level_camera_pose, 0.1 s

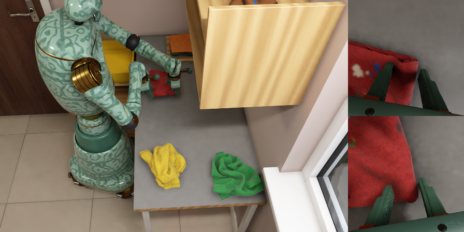R -126 1362 1254, 32 94 10, 5 8 -100, 40. L 14 1361 1269, 10 99 11, 5 10 -99, 40. Base. Camera 2193, 0 78 62, 100 0 0
R469840564532594510505508400040 L504840567510599511505510401040 B500500500

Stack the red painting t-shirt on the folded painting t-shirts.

R469843564532594510505509400040 L503843567510599510505510401040
